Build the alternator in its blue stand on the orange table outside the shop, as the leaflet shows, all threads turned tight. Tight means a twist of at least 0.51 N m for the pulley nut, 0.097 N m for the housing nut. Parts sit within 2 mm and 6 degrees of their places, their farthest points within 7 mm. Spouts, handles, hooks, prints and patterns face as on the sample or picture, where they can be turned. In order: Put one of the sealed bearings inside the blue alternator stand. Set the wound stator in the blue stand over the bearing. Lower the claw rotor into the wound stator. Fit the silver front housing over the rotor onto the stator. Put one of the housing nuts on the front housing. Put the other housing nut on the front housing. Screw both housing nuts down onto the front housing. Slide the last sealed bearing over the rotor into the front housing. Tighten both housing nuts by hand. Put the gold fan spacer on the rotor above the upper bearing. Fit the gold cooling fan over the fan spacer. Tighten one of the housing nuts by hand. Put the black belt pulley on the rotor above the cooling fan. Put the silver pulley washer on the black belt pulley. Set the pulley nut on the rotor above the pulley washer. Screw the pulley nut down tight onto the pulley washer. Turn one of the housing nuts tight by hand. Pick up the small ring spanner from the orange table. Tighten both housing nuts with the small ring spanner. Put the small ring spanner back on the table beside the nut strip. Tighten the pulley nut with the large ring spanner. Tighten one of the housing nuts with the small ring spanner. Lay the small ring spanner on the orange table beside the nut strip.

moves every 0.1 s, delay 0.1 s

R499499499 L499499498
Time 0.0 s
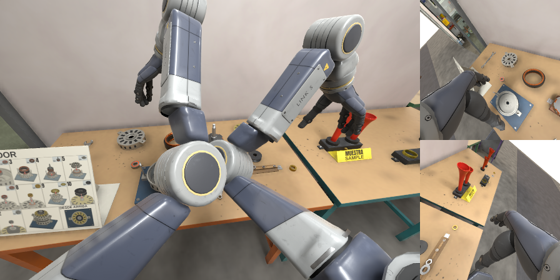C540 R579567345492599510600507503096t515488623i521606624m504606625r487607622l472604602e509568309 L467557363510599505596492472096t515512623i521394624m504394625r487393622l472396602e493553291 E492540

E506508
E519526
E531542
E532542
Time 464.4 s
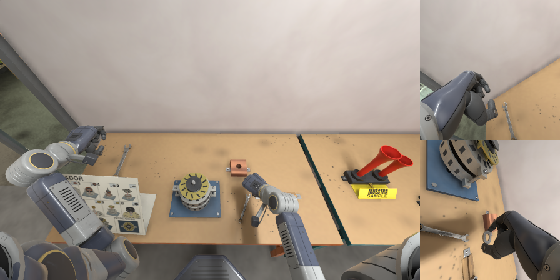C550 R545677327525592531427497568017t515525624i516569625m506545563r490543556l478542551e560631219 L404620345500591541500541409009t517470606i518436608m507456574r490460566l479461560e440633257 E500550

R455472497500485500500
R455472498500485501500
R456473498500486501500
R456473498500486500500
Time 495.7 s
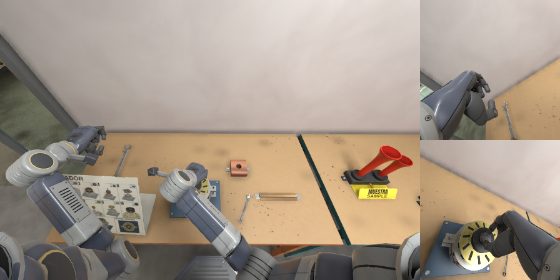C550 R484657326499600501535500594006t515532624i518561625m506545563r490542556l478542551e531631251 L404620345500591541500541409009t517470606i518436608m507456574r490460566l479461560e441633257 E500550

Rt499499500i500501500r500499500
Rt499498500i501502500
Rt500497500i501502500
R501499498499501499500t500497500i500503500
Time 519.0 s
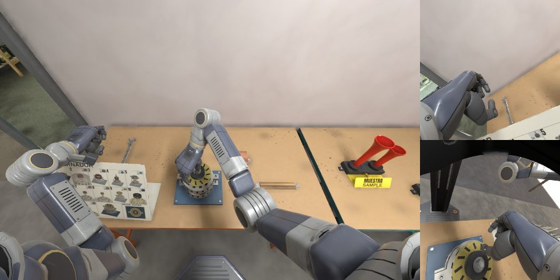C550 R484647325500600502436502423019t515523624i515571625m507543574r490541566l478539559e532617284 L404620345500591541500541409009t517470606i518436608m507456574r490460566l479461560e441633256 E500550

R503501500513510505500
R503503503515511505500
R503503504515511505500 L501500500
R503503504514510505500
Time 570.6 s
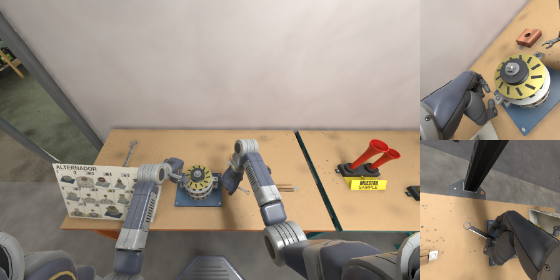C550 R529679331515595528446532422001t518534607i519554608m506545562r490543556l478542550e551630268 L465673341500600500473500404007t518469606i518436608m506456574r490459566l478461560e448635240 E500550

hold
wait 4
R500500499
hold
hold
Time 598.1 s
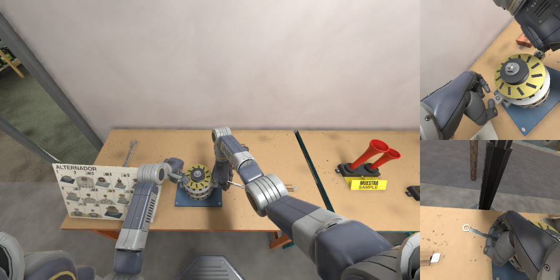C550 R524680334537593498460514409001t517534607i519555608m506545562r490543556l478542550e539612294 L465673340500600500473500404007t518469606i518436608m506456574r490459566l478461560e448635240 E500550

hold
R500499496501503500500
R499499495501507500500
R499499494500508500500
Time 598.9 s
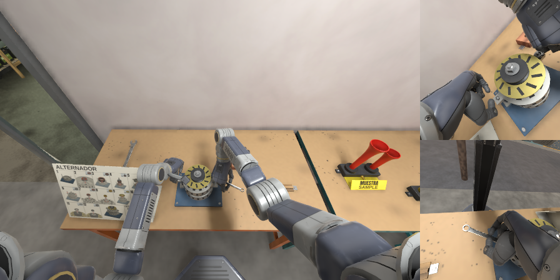C550 R523680332537593493450514415001t517534607i519555608m506545562r490543556l478542550e541614292 L465673340500600500473500404007t518469606i518436608m506456574r490459566l478461560e448635240 E500550

hold
hold
R499499497501504500500
R498499495501507500500
R498499494500508500500
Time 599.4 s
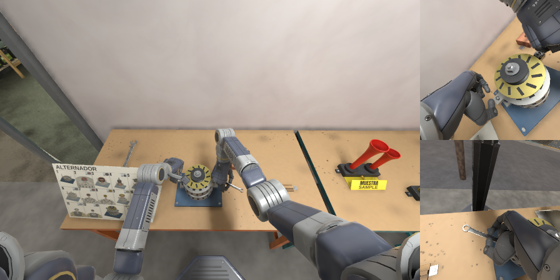C550 R523680331536593493446515417001t517534607i519555608m506545562r490543556l478542550e541615291 L465673340500600500473500404007t518469606i518436608m506456574r490459566l478461560e448635240 E500550

R498499495499507500500
R499500497500505500500
R500500498
hold
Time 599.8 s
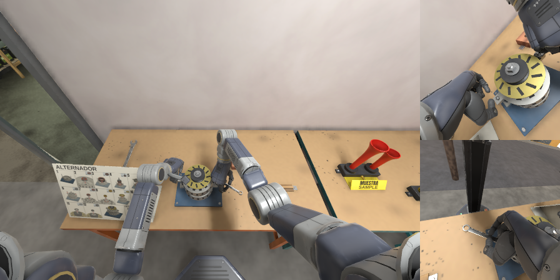C550 R522680330536593490439514422001t517534607i519555608m506545562r490543556l478542550e541616289 L465673340500600500473500404007t518469606i518436608m506456574r490459566l478461560e448635240 E500550

hold
R499499497500503500500
R498499496500507500500
R498499495500508501500
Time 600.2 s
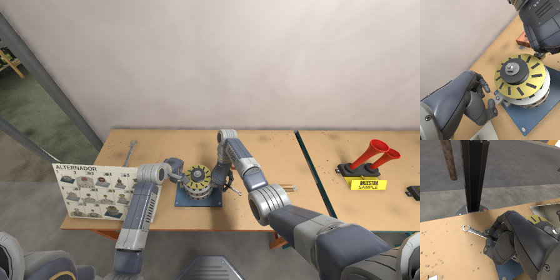C550 R521680330535593488437514424001t517534607i519555608m506545562r490543556l478542550e542617289 L465673340500600500473500404007t518469606i518436608m506456574r490459566l478461560e448635240 E500550

R498499495500507501500
R498499496500505500500
hold
hold
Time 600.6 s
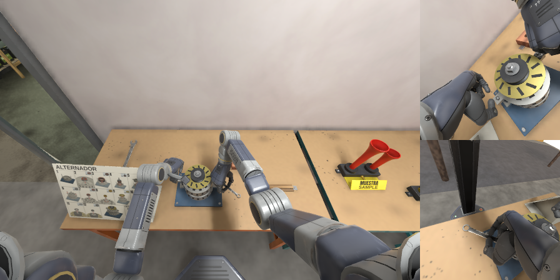C550 R520680328534593485430514430001t517534607i519555608m506545562r490543556l478542550e542619287 L465673340500600500473500404007t518469606i518436608m506456574r490459566l478461560e448635240 E500550

R501499499
hold
hold
R499499497500503500500
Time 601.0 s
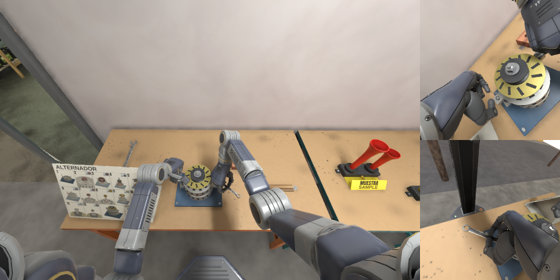C550 R520680328534593485430514430001t517534607i519555608m506545562r490543556l478542550e542619287 L465673340500600500473500404007t518469606i518436608m506456574r490459566l478461560e448635240 E500550

R497499496500506500500
R497500495500508500500
R497500496500508500500
R498499497500505500500
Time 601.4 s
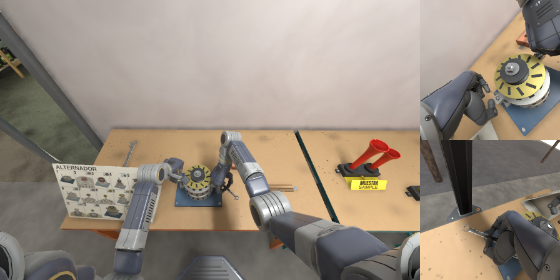C550 R519680327532593482424514437001t517534607i519555608m506545562r490543556l478542550e542620285 L465673340500600500473500404007t518469606i518436608m506456574r490459566l478461560e448635240 E500550

hold
hold
hold
hold
R499499497500503500500
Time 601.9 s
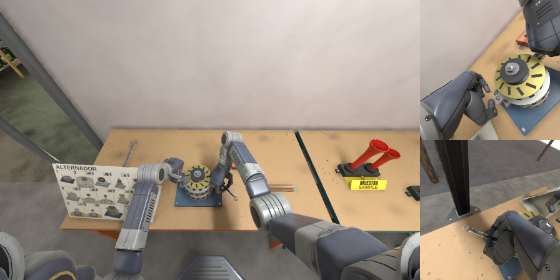C550 R519680327532593481422514439001t517534607i519555608m506545562r490543556l478542550e543620284 L465673340500600500473500404007t518469606i518436608m506456574r490459566l478461560e448635240 E500550

R497499496500507500500
R496500496500508500500
R497499496500508500500
R498499497
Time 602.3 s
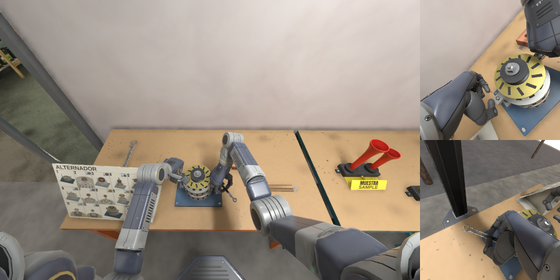C550 R518680326530593479418514445001t518534607i519555608m506545562r490543556l478542550e543622283 L465673340500600500473500404007t518469606i518436608m506456574r490459566l478461560e448635240 E500550

hold
hold
hold
R499499498500504500500
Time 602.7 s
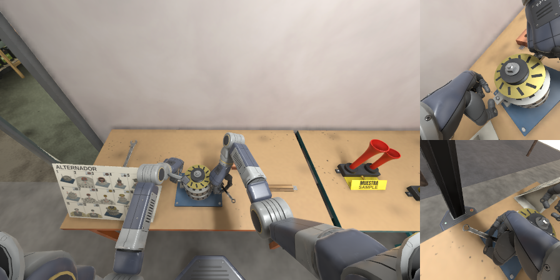C550 R517680326529593477415514449001t518534607i519555608m506545562r490543556l478542550e543622282 L465673340500600500473500404007t518469606i518436608m506456574r490459566l478461560e448635240 E500550

R497499497500507500500
R496499496500508500500
R496499496500507500500
R497499497500505500500
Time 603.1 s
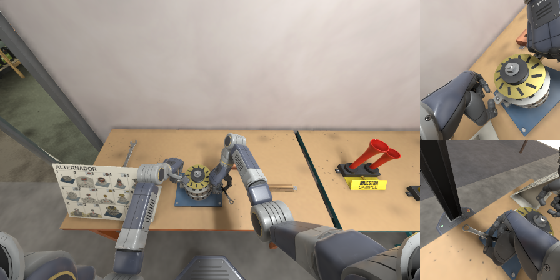C550 R516680325527593475411514457001t517534607i519555608m506545562r490543556l478542550e543623280 L465673340500600500473500404007t518469606i518436608m506456574r490459566l478461560e448635240 E500550

hold
hold
hold
Rt500505499i501494496
hold
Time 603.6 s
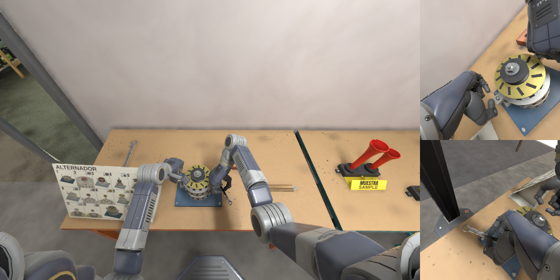C550 R515680324526593474410514460001t518534607i519555608m506545562r490543556l478542550e543624279 L465673340500600500473500404007t518469606i518436608m506456574r490459566l478461560e448635240 E500550

hold
R498499498500503500500
R497499497500507500500
hold
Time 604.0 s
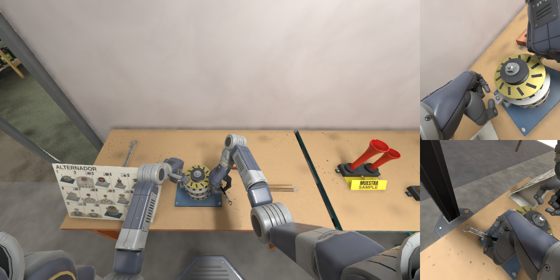C550 R515680324526593473409514461001t517534607i519555608m506545562r490543556l478542550e543624279 L465673340500600500473500404007t518469606i518436608m506456574r490459566l478461560e448635240 E500550

R499500498500502501500
hold
hold
hold
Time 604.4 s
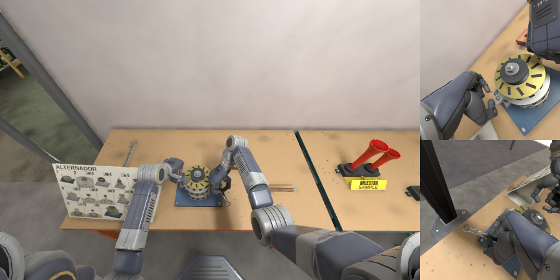C550 R514680324524593472407514466001t517534607i519555608m506545562r490543556l478542550e543625278 L465673340500600500473500404007t518469606i518436608m506456574r490459566l478461560e448635240 E500550

hold
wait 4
R497499498500504500500
R496499497500507500500
R497499498500505500500
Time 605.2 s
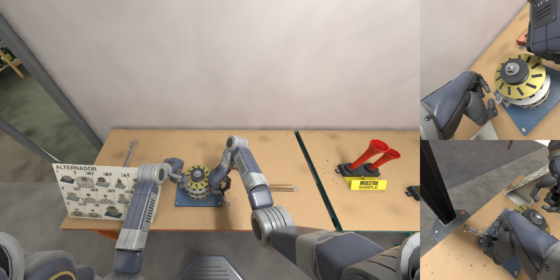C550 R514680324523593471406514469001t517534607i519555608m506545562r490543556l478542550e543625277 L465673340500600500473500404007t518469606i518436608m506456574r490459566l478461560e448635240 E500550

R499499498500502500500
hold
hold
hold
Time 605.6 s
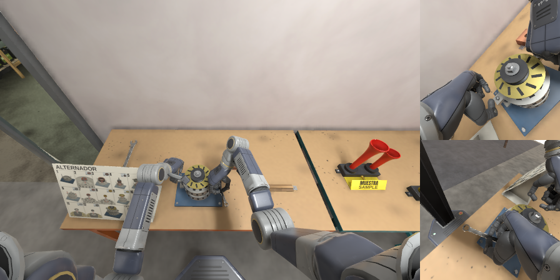C550 R513680324522593471405514472001t517534607i519555608m506545562r490543556l478542550e543626276 L465673340500600500473500404007t518469606i518436608m506456574r490459566l478461560e448635240 E500550

hold
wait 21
R498499498500503500500
R496499498500506500500
R497499498500505500500
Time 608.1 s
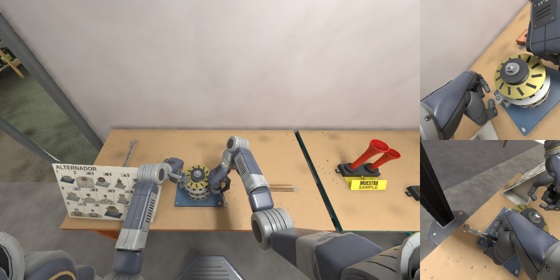C550 R513680323522593470404514474001t517534607i519555608m506545562r490543556l478542550e543626275 L465673340500600500473500404007t518469606i518436608m506456574r490459566l478461560e448635240 E500550

hold
hold
hold
hold
hold
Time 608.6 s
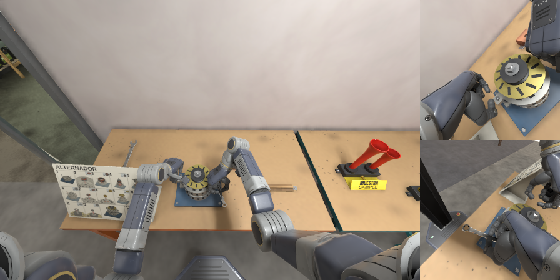C550 R512680323521593469403514478001t517534607i519555608m506545562r490543556l478542550e543626275 L465673340500600500473500404007t518469606i518436608m506456574r490459566l478461560e448635240 E500550

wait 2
R498500498500503500500
R496500498500506500500
R497499498500505501500
hold
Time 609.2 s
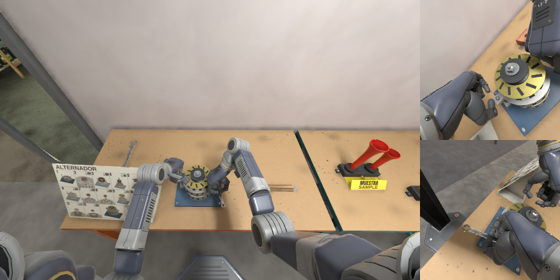C550 R511680323519593468402514483001t517534607i519555608m506545562r490543556l478542550e543627274 L465673340500600500473500404007t518469606i518436608m506456574r490459566l478461560e448635240 E500550

hold
hold
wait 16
R497500498500504500500
R496499498500507500500
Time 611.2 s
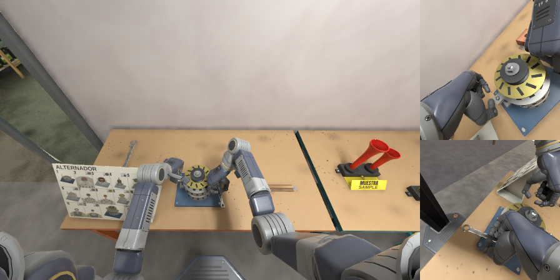C550 R511680323518593468402514484001t517534607i519555608m506545562r490543556l478542550e543627273 L465673340500600500473500404007t518469606i518436608m506456574r490459566l478461560e448635240 E500550

R497499498500505500500
hold
hold
hold
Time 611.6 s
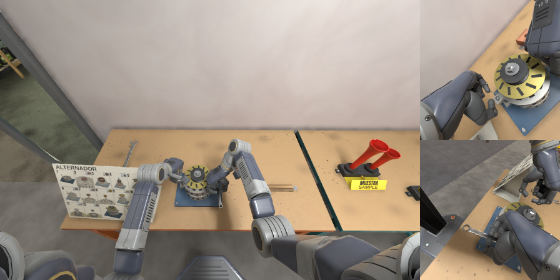C550 R510680323516593467401514491001t517534607i519555608m506545562r490543556l478542550e543628272 L465673340500600500473500404007t518469606i518436608m506456574r490459566l478461560e448635240 E500550

hold
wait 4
R497499498500504500500
R495499498500507500500
R496499498500506500500
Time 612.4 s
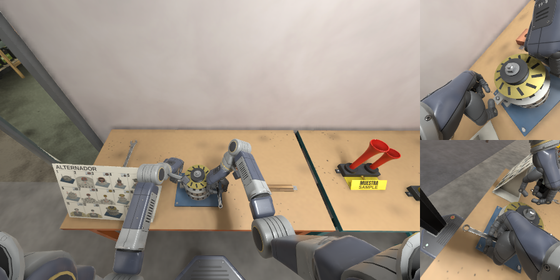C550 R509680323516593466401514493001t517534607i519555608m506545562r490543556l478542550e543628271 L465673340500600500473500404007t518469606i518436608m506456574r490459566l478461560e448635240 E500550

hold
hold
hold
hold
